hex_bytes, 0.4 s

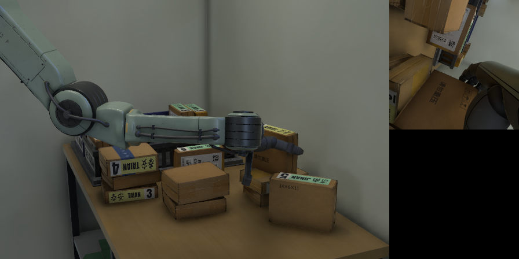R 182 378 1209, 75 32 58, -61 1 79, 115, tips 22 -29 138, 27 142 137, 5 139 141, -16 138 137. Base. Camera 521, 0 27 96, 100 1 0

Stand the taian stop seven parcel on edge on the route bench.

77F8007CD8008008000007E48028058007E881480080080080081B7EE800800800
